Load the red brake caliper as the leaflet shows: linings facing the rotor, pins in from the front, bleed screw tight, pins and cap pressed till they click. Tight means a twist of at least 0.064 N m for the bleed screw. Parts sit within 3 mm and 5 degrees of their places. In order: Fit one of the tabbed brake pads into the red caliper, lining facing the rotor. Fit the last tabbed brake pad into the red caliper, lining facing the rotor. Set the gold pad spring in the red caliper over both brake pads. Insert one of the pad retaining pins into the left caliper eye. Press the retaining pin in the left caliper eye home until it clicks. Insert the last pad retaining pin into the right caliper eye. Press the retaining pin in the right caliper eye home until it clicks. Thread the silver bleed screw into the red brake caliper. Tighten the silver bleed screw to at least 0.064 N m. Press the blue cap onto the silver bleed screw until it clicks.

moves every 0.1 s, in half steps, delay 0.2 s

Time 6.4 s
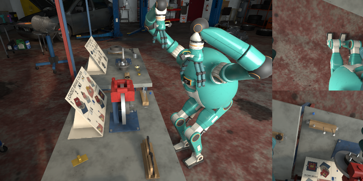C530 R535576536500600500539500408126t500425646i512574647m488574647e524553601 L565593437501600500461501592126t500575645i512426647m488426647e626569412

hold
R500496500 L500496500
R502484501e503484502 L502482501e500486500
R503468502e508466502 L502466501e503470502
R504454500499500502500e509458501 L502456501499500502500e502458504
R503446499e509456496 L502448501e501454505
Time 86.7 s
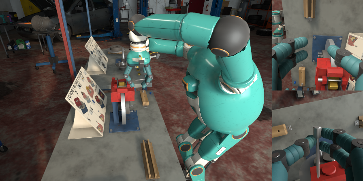C530 R515608468513599492503491400003t500490645i512512647m488508646e510572544 L501587408500600500401500490030t500524645i512477647m488477647e555527357

R485502492508488517500e500472480
Re500494496
hold
hold
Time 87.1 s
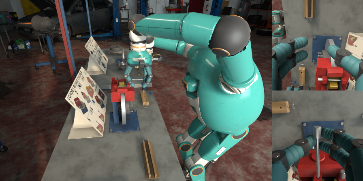C530 R512608466500600501513501401003t500490645i512512646m488508646e509565539 L501587408500600500401500490030t500524645i512477647m488477647e555527357

hold
R498504500500500496500
R494508501501500494500
R492508501501498494500
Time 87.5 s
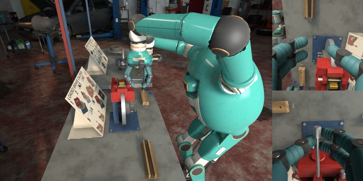C530 R512608466501600500513500401003t500490645i512512646m488508646e509565539 L501587408500600500401500490030t500524645i512477647m488477647e555527357

R492506501501498494500
R492504499
R490502499
R492500499
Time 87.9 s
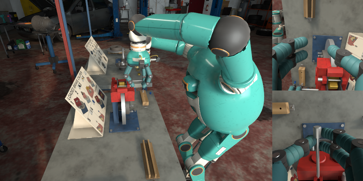C530 R510610466505600501514500401003t500490645i512512646m488508646e509567539 L501587408500600500401500490030t500524645i512477647m488477647e555527357

R492500499
R492500499
R494500499
R494500499
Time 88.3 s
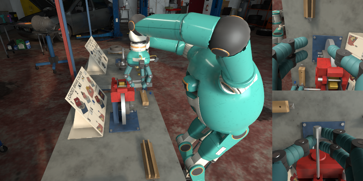C530 R508610466505600501514500401003t500490645i512512646m488508646e509567538 L501587408500600500401500490030t500524645i512477647m488477647e555527357

R492500499
R490500499
R488500499
R488500499
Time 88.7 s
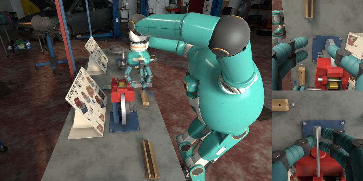C530 R506610466505600501514500401003t500490645i512512646m488508646e509567538 L501587408500600500401500490030t500524645i512477647m488477647e555527357

R490498499
R490498499
R490500499
R490500499
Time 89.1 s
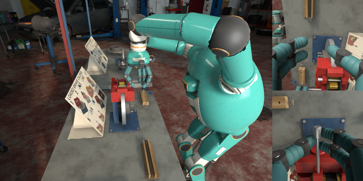C530 R504610465505600501514500401003t500490645i512512646m488508646e509567537 L501587408500600500401500490030t500524645i512477647m488477647e555527357

R490500499
R488500499e502490500
R488500499e503484504
R490498499e503484504
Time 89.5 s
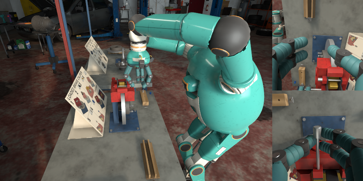C530 R502610465505600501514500401003t500490645i512512646m488508646e509567537 L501587408500600500401500490030t500524645i512477647m488477647e555527357

R490500499e502488500
R488498499e502492500
R490500499e500498498
R490500497e500500500
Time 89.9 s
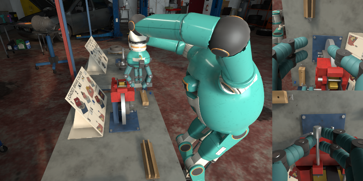C530 R499610465505600501514500401003t500490645i512512646m488508646e509564537 L501587408500600500401500490030t500524645i512477647m488477647e555527357

R502500500t500509496i500491496
hold
hold
hold
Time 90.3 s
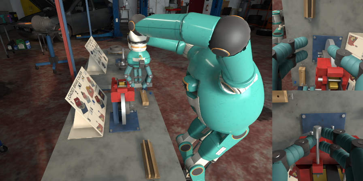C530 R499610465505600501514500401003t500490645i512512646m488508646e509564537 L501587408500600500401500490030t500524645i512477647m488477647e555527357

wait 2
R498500500t500508496i500492497
R494500499
R490500499498500500500
R488500499t500509496
R486500498t500510496i500491497m500493497
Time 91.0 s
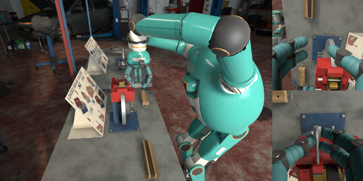C530 R499610465505600501514500401003t500490645i512512646m488508646e509564537 L501587408500600500401500490030t500524645i512477647m488477647e555527357

R486500498500500500500t500511495i500490496m500492496
R490500499t500512495i500489496
hold
hold
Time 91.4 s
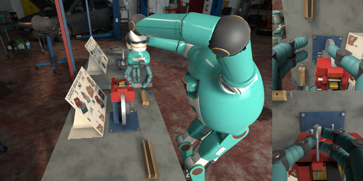C530 R497610465505600500514500401002t500490645i512512646m488507646e509565536 L501587408500600500401500490030t500524645i512477647m488477647e555527357

hold
R498500500500500500500
hold
R498500500
hold
R500500500
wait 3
